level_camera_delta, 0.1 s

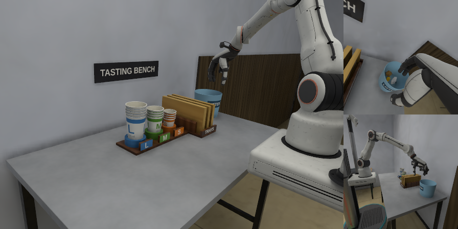R 284 226 1375, 0 100 1, -42 -1 91, 82, tips 21 15 177, 34 118 178, 9 118 178, -14 57 94, -30 55 85. Base. Camera 1271, 2 31 95, 100 -7 0

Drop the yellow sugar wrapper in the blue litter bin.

R501499498499500500499t500500500i499500500m500500500r500500500l501500500 B500500500
